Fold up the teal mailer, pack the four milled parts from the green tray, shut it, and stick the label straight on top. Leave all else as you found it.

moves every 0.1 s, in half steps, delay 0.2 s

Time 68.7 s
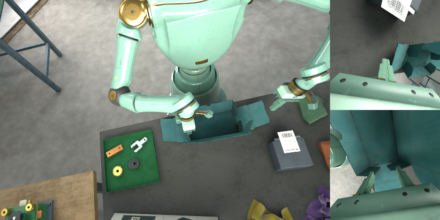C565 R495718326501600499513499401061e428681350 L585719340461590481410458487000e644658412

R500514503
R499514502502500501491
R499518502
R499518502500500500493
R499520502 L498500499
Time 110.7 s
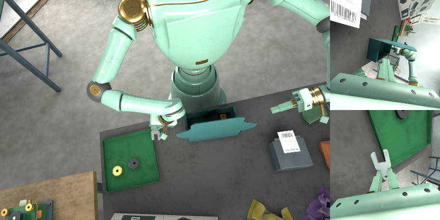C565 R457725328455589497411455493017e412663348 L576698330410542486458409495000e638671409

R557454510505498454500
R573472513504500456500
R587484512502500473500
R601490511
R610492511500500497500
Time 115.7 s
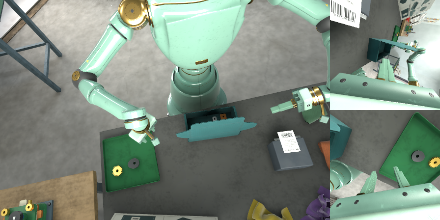C565 R452710313500600501446501416048e397663361 L576698330410542486458409496000e638671409

R458506448499436502500
R460506449499434502505
R461508447498434499500
R464512450498440499505
R470516458497446500500
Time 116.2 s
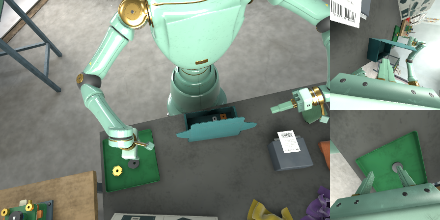C565 R440712299500600501505501400064e401667360 L576698330410542486458409495000e638671409

R478514468497456500500
R486510480499472502500
R494504489499486502500
hold
hold
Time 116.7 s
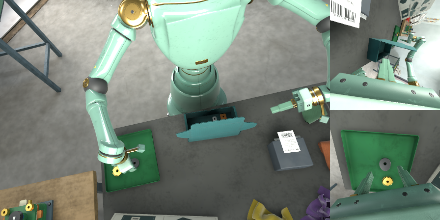C565 R432716289500600501548501412069e407670356 L576698330410542486458409496000e638671409

hold
R499544502
R497582503497498500500
R499570502
R499538502
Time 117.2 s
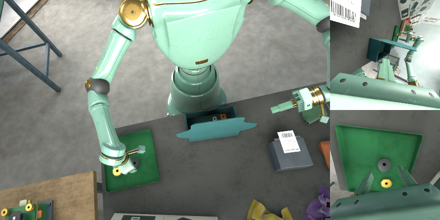C565 R432723288500600501550501413069e408672357 L576698330410542486458409496000e638671409

R502520501
R502516501
R499512502
R499510502
R500506500
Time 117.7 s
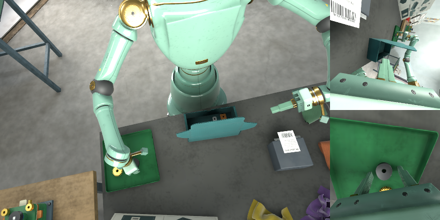C565 R431732288500600500550500414069e410677358 L576698330410542486458409496000e638671409

hold
hold
R500500500500500500492
hold
R499500502500502500492
hold
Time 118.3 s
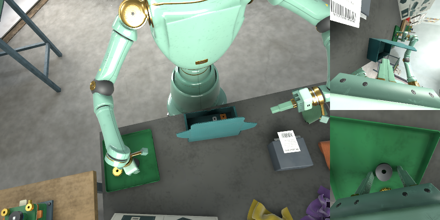C565 R431733288500600499550499414061e410677359 L576698330410542486458409496000e638671409

R500500500502500501492
hold
hold
hold
R500500500500500500492
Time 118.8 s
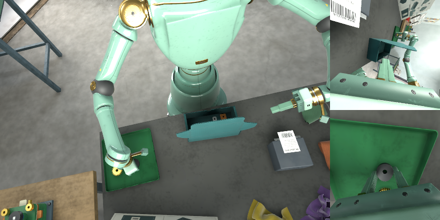C565 R431733288500600500550500413045e410677358 L576698330410542486458409496000e638671409

hold
R499500502500500500492
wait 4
R505470510500528500500
R510442519500556500500
R518436531500564500500
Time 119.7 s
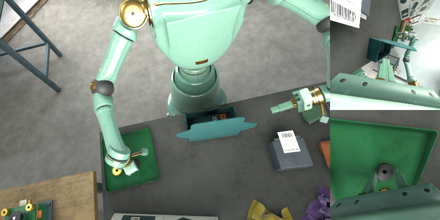C565 R431733288500600500550500413044e410677358 L576698330410542486458409496000e638671409

R527442542500564500500e470482513
R532452552500564500500
R535462557500566500500
R537468558501566498500
R541474560501566498500
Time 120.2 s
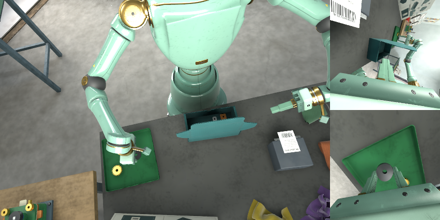C565 R437719298499600499495499400044e402672362 L576698330410542487458409495000e638671409

R544478559501566498500
R545480561501564498500
R547484559501564498500
R548486558500566500500
R553488554500566500500
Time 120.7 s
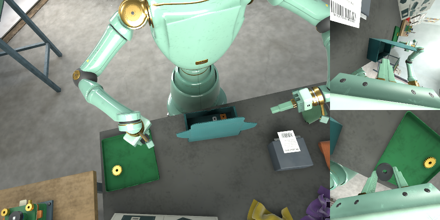C565 R448712314500600499437499422044e396666364 L576698330410542486458409496000e638671408

R557490550501566498500
R564494542501564498500e524504476
R569496534500560500500e539508465
R585494524500538500500e559510451
R603490516e578510441
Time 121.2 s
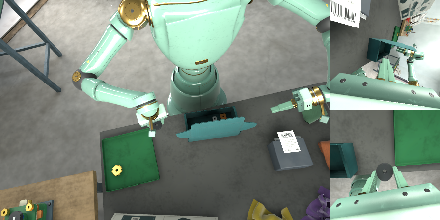C565 R463710327500600499404500473044e399664360 L576698330410542486458409496000e638671409

R610492511e591508441
R610496511e596508448
R609502512e598510458
R606512513e599516469
R596536512e590532488
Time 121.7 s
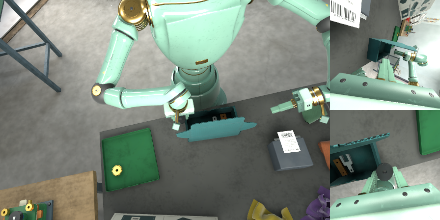C565 R491709332499600500401499490044e421666345 L576698330410542486458409496000e638671408

R579562510e573550508
R546584505e542566528
R517594504e516570540
R503570503
R499536502
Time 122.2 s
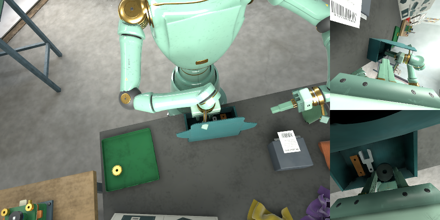C565 R514722334499600500401499490044e442676344 L576698330410542486458409496000e638671409

R497518500
R497514500
R499508502
hold
hold
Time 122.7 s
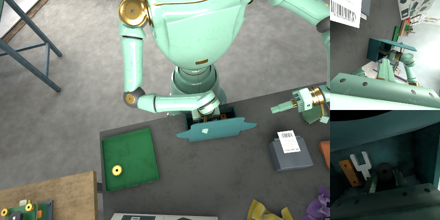C565 R514733334500600500401500490044e443684348 L576698330410542486458409496000e638671409

R499504502500500500510
R499504502500500500509
hold
hold
R497488500
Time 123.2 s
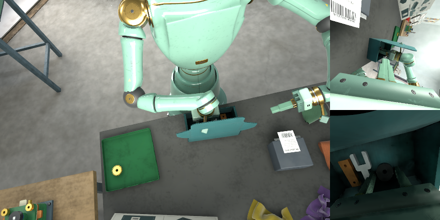C565 R514733334501600499400501490053e442684349 L576698330410542486458409496000e638671409

R497462500
R500442500
R500436500
R484434497
R456434496e462456483
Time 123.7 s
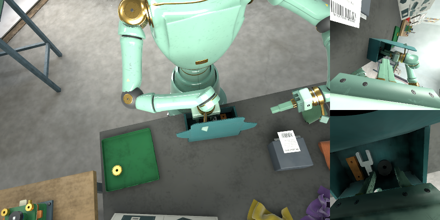C565 R514724334500600499401500490053e442679346 L576698330410542486458409496000e638671409

R430444495502500501500e437462496
R412464492e420472510
R403480490e409482522
R399490491e407486533
R397496490e411488542
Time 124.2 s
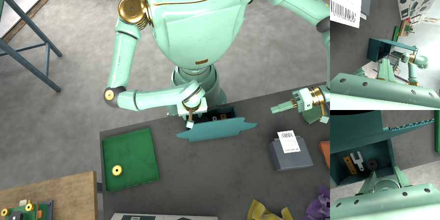C565 R498711333500600499401500490053e429669343 L576698330410542486458409496000e638671409

R397498490e414488550
R397500484499500502503e417488555
R396502470493498499500
R396504455490498499503
R401502443487498499500
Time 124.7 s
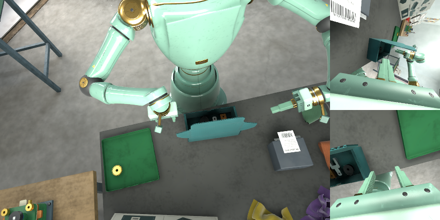C565 R469710329501600498401500490056e405665355 L576698330410542486458409496000e638671409

R406502437487498499503
R406504434487498499500
R409504431487498499500
R410504430486498498500
R411506428486498498505
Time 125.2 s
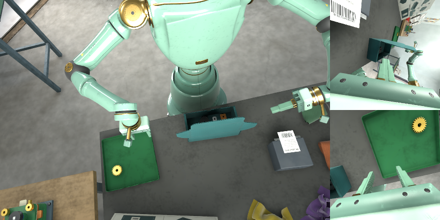C565 R442711312502599487401501487062e390661369 L576698330410542486458409496000e638671409

R413508427484498500500
R422514432487498499503
R433518439487498499500
R449518453490500499500
R465512470493500499500
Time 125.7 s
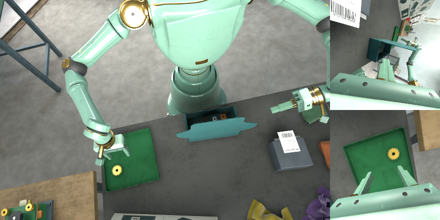C565 R419713293504597475401500485070e387659373 L576698330410542486458409496000e638671409

R485506484
R497504495
hold
hold
hold
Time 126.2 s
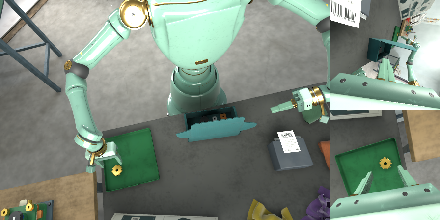C565 R412716286505596471401500485070e389661372 L576698330410542486458409496000e638671409

hold
hold
R502498501
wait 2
R500498500
hold
R500502500
R499522492499498502500
R500542482499494502500
R500552479498494499500
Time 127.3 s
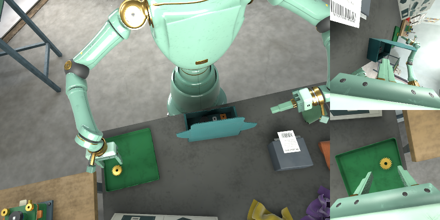C565 R413716286505596471401500485070e389662372 L576698330410542486458409496000e638671409

R500550479498494499500
R501534487
R500520497
R499514502
R500512500
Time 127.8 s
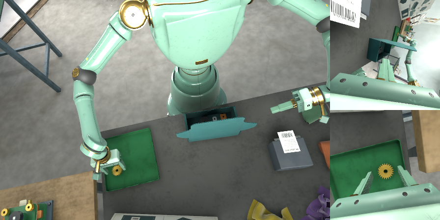C565 R413728281506595471402500480070e394668368 L576698330410542486458409495000e638671409

R500512500
R500512503
hold
hold
hold
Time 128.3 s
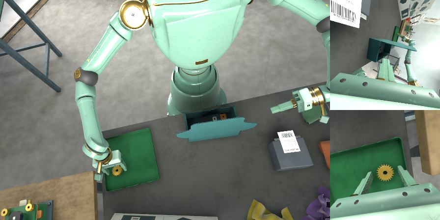C565 R413732281506595471402500480070e395670368 L576698330410542486458409496000e638671409

R498498499500500500492
hold
R500500500500500500492
hold
R499498502499500502493
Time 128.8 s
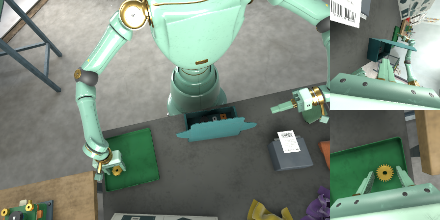C565 R412732281506595471402500480062e395670368 L576698330410542486458409496000e638671409

hold
hold
hold
R500498500500500500492
hold
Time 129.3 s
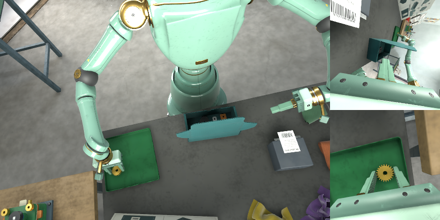C565 R412732281505595470402499480048e395670368 L576698330410542486458409496000e638671409

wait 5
R499498502
hold
hold
hold
R514460517
R531426535500502500500
R548426552501504498500
R561444564501504498500
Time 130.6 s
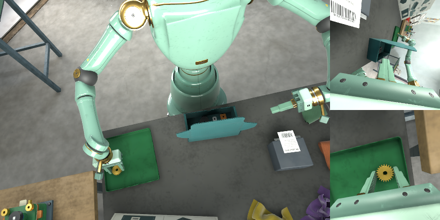C565 R413729283505595470402499480047e393668370 L576698330410542487458409495000e638671409

R569458570501504498500
R573468574501504498500
R573476574
R576480574501504498500
R579482574
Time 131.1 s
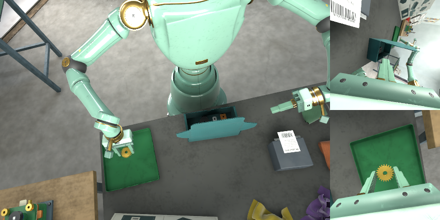C565 R430714300504595469401499484047e386660376 L576698330410542486458409496000e638671409

R580486570502504501500
R584490568502504501500
R587492565
R590494558501502498500
R594494545500504500500
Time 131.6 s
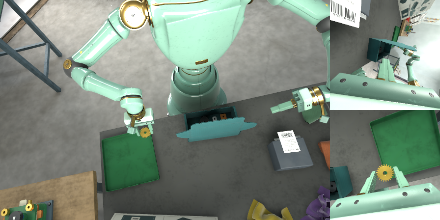C565 R451710319503595470401499488047e388662374 L576698330410542486458409496000e638671409

R597494529
R599492514e589534434
R600492504
R601496500
R600504495
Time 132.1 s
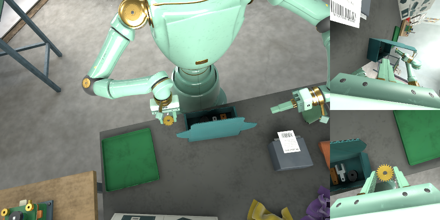C565 R477709329502595470400499490047e406672358 L576698330410542486458409495000e638671408

R596514488500500497500e590522470
R577536479e575540496
R556560475
R532580478
R513588488
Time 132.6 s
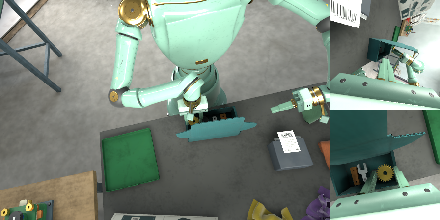C565 R503713326502596470400499490047e432678347 L576698330410542486458409495000e638671408

R501564496
R497532500
R497518500
R497516500
hold
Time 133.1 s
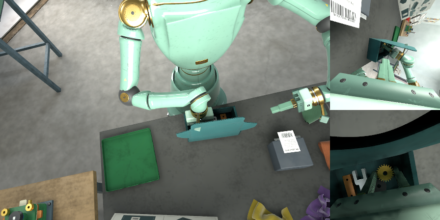C565 R508730323503595470400500490047e436688354 L576698330410542486458409496000e638671409

R499502502
hold
hold
R500500500500500500510 L482508466
R500500500500500500509 L463516433
R498504499 L448518426
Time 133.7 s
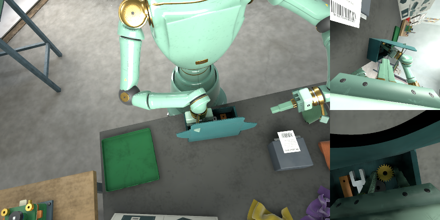C565 R508733323503595470400500490047e436689355 L576698330410542486458409496000e638671409

R497506500 L440516435498498499500
R497508500 L430510450
R499512502 L427506465
R499514502 L452504482
R499516502 L484502494
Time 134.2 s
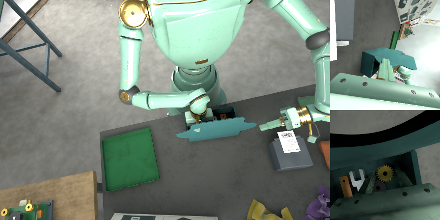C565 R508733322503595470400500490056e436689355 L562702313410542486458409496000e625677391

R499518502
hold
hold
hold
hold
L505498525
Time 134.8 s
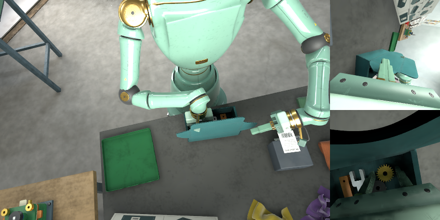C565 R508733322503595469400500490056e436689355 L556703311410542486458409496000e622678389

L509498550
L504500556
L492502549
L480504541
L473504534
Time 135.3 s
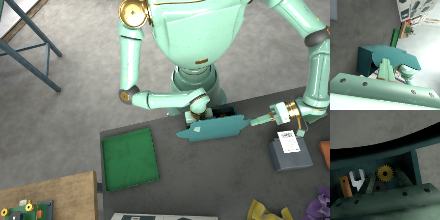C565 R508733322503595469400500490056e436689355 L556703321411542485458410496000e628679396

L462504525
L457502516
L461500506
L466498497
L469496489
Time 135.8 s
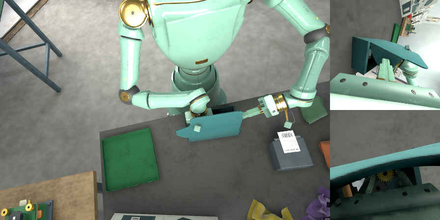C565 R508733322503595469400500490056e436689355 L547704328411542485458410496000e629681401

L470494482
L474494475
L478496470
L482498471
L488498474
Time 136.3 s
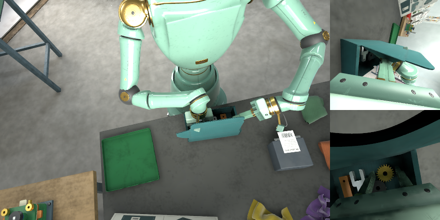C565 R508733322503595469400500490056e436689355 L540703324410542486458409496000e625682396

L494500476
L496500478
hold
L501500498
L515502526
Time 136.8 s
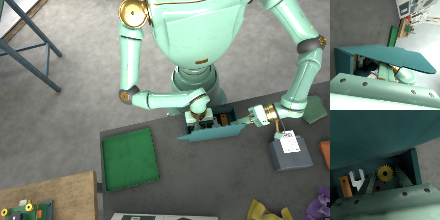C565 R508733322503595469400500490056e436689355 L537702318410542486458409496000e620682390

L529502552
L541502544
R499514502 L545502521
R498492506502500501500 L550500501
R498468509 L548500497
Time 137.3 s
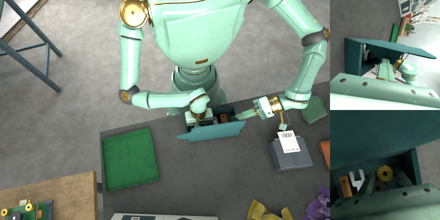C565 R508733322503595469400500490056e436689355 L544703326411542485458409496000e626681398

R499446507 L518502529499496492500
R498438511503502500500 L482508564498494485500
R487426521515510489500 L454516571496492480500
R474416527528520477500 L437522560497492479500
R452418525536524473500 L428528543499492480500
